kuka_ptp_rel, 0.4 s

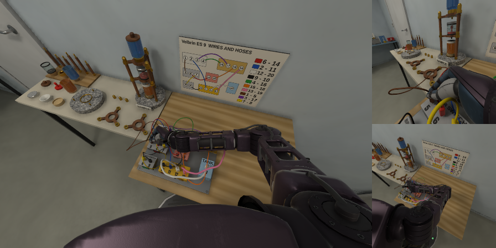R joints 48 25 -93 105 0 -38 119, 412 129 81, -9 72 -69, 99 13 1, 0, tips 13 35 106, 14 46 106, 5 37 62, -8 34 55, -18 33 50. Torso joints 721. Base. Head -5 57. Camera 119 -8 649, 54 -4 -84, -8 -100 0

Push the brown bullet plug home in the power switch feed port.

PTP_REL {A1 -1.14, A2 -0.09, A3 0.24, A4 -1.11, A5 -1.04, A6 0.96, A7 -0.01}
SET_thumb({thumb_x 1.9, thumb_y 14.4, thumb_z -7.2})
SET_index({index_x 3.0, index_y -14.4, index_z -8.1})
SET_middle({middle_x 0.3, middle_y -0.3, middle_z -5.1})
SET_ring({ring_x 0.0, ring_y 0.1, ring_z -2.8})
SET_little({little_x 0.8, little_y 0.0, little_z -3.4})
